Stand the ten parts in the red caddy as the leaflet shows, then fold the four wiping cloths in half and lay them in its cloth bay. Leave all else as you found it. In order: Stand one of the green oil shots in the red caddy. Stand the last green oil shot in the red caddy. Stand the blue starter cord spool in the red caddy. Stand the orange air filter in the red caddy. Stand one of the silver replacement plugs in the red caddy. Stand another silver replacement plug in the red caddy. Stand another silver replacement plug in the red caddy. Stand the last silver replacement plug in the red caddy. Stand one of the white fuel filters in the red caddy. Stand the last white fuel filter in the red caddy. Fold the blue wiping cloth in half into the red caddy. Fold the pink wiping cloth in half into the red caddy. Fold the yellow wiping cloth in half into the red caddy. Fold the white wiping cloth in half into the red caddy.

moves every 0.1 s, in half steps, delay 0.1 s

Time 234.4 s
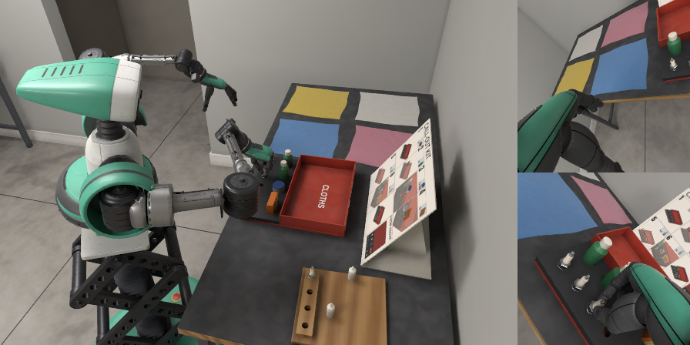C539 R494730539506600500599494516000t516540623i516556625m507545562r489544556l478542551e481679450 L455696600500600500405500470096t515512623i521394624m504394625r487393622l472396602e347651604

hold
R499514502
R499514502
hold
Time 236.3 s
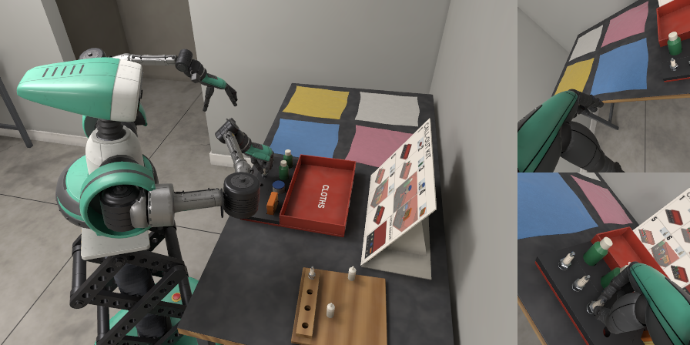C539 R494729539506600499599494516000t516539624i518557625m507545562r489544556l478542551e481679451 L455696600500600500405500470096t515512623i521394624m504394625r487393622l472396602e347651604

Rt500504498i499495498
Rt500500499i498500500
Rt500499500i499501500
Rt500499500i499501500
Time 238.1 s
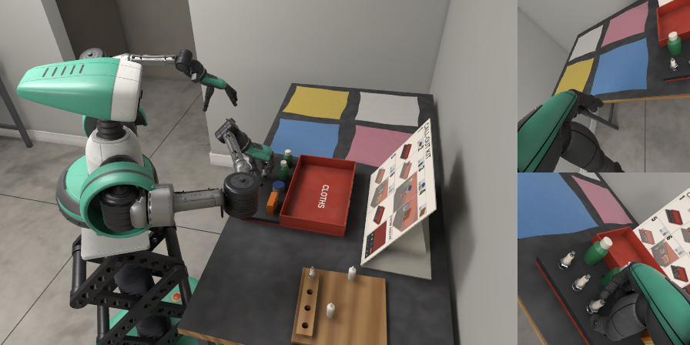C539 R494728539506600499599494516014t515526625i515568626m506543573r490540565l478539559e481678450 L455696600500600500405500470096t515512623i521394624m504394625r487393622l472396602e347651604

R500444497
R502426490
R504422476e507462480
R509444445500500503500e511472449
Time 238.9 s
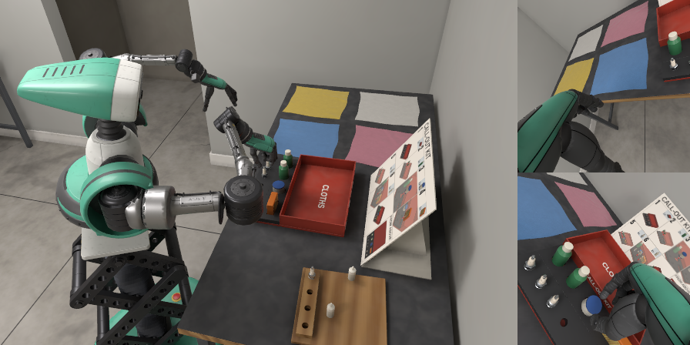C539 R497710520505600500599495516014t515526625i515568626m506544574r490540566l478539559e483671428 L455696600500600500405500470096t515512623i521394624m504394625r487393622l472396602e347651604

R516500397499500504500e483504395
R518498398e474500394
R518498398
R519498396499500504500
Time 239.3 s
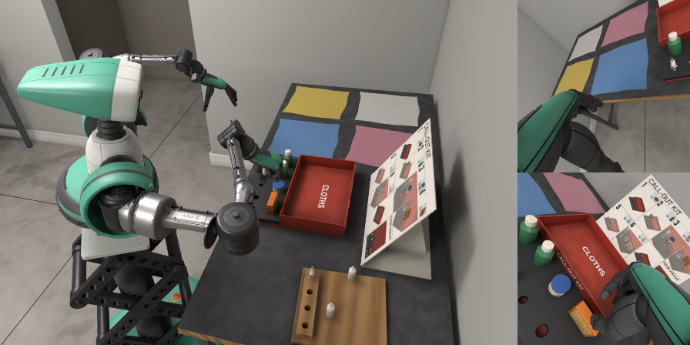C539 R501710498503600500599497516014t515526625i515568626m506544574r490540566l478539559e478672405 L455696600500600499405500470096t515512623i521394624m504394625r487393622l472396602e347652604

R521498397
R522500398
R525500398499502502500
R528500400500504503500
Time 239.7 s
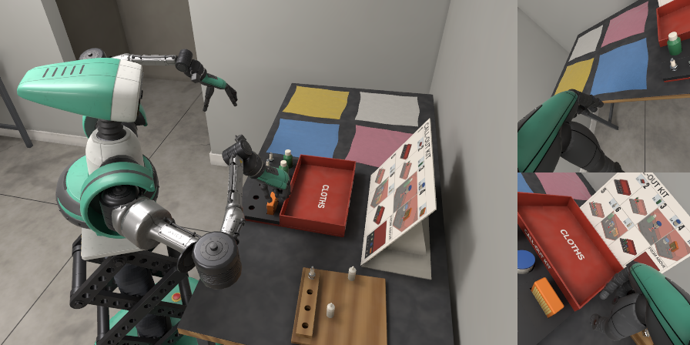C539 R505710476501600500599499515014t515526625i515568626m506544574r490540566l478539559e465672385 L455696600500600500405500470096t515512623i521394624m504394625r487393622l472396602e347652604

R533502401500506503500
R536502403500506500500
R539504403500508500500
R542504405500510500500
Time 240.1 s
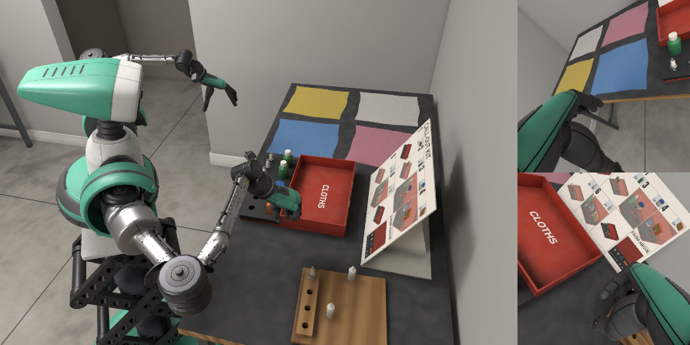C539 R512710455500600500599500511014t515526625i515568626m506544574r490540566l478539559e451670373 L455696600500600500405500470096t515512623i521394624m504394625r487393622l472396602e347652604

R545506407500510500500
R545512412500510500500
R542520419498508499500
R530536443498506499500
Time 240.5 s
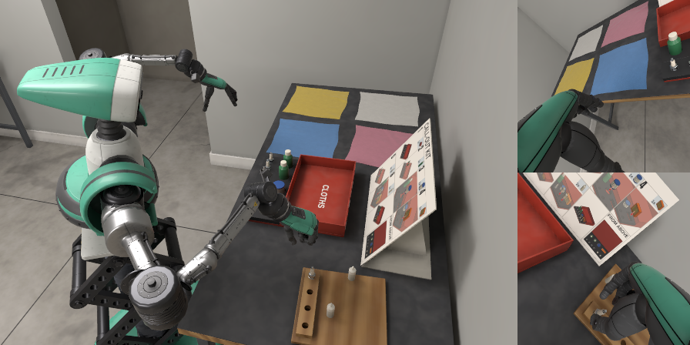C539 R521713435500600501600500504014t515526625i515568626m506544574r490540566l478539559e442669368 L455696600500600500405500470096t515512623i521394624m504394625r487393622l472396602e347652604

R520548468
R511542488
R504526498
R500512500
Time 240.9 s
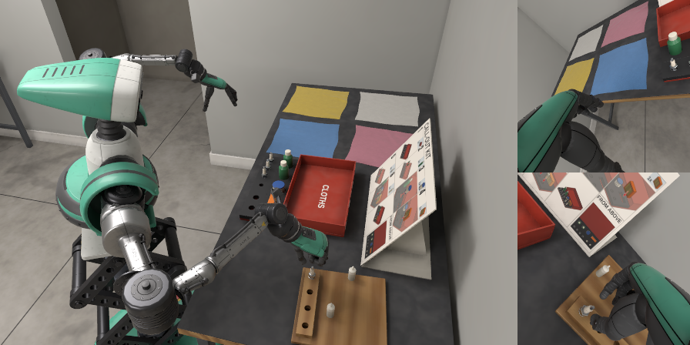C539 R525721429500600500600500503014t515527625i515568626m506544574r490540566l478539559e441670367 L455696600500600500405500470096t515512623i521394624m504394625r487393622l472396602e347652604

hold
hold
hold
R500502500t500504499i500496499
R502504501t500508498i501492498m500500498r500500499l501500499
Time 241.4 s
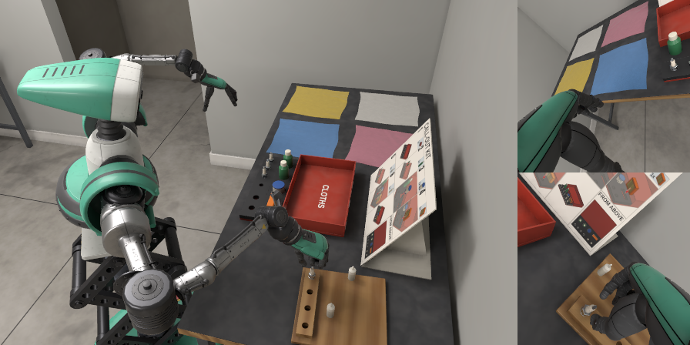C539 R525722429500600500600500503013t515527625i515567626m506544574r490540566l478539559e441670367 L455696600500600500405500470096t515512623i521394624m504394625r487393622l472396602e347652604

R503510500500498500500t500503499i500497499m500499500r500500501l501500500
R504516498t500505499i500496499m500500499r500500499l501500499
R504522498t499496501i499503501m500500501r500500501l500500501
R502526501t500497501
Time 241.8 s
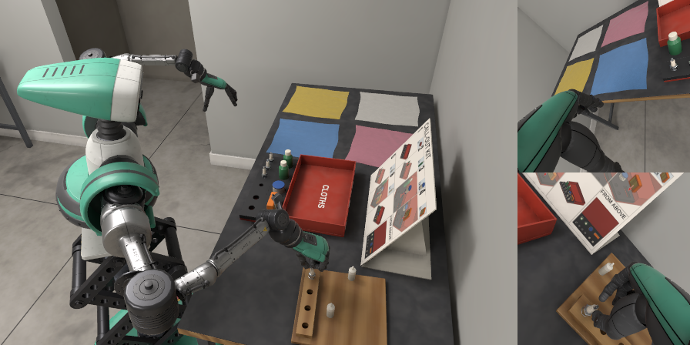C539 R526725429500600500600500503005t515532623i515562624m506543573r490540565l479539559e441670367 L455696600500600500405500470096t515512623i521394624m504394625r487393622l472396602e347652604

R500524500
R500520500
R500512500t500499500
R500506500
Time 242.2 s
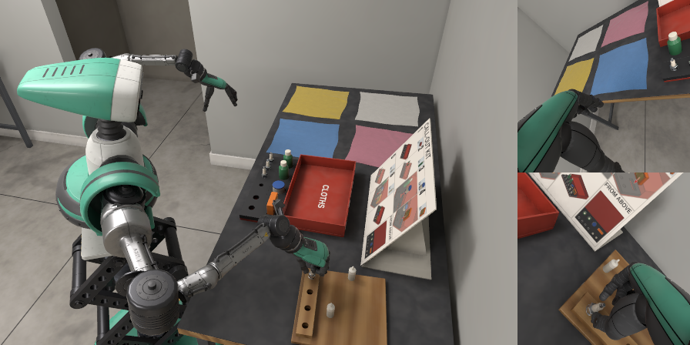C539 R526730429500600500600500504010t515529624i515565625m506543574r490540566l478539560e442671367 L455696600500600500405500470096t515512623i521394624m504394625r487393622l472396602e347652604

R500502500
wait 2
Rt500503500i500498500
Rt500505500i501496500
Ri501495500
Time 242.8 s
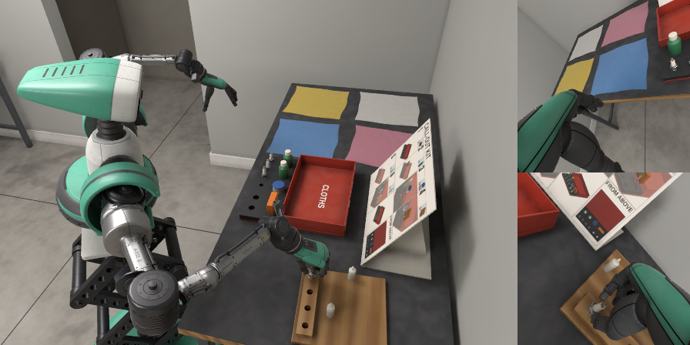C539 R526730429500600500600500503009t515530624i515564625m506543574r490540566l478539560e442671367 L455696600500600500405500470096t515512623i521394624m504394625r487393622l472396602e347652604

Rt500504500i501495500
Rt500504500i500496500
Rt500504500i500495500
Rt500504500i500495500
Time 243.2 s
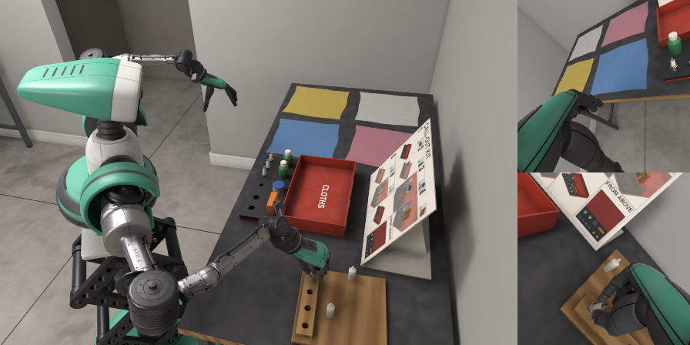C539 R526730429500600500600500504001t515535624i516559625m506543574r490540566l478539560e442671367 L455696600500600500405500470096t515512623i521394624m504394625r487393622l472396602e347652604

Rt500501500
Rt501512496i502489496m500500499r500500499l500500499
Rt502524490i504478489m500500497r500500497l501500497
Rt504533483i506470482
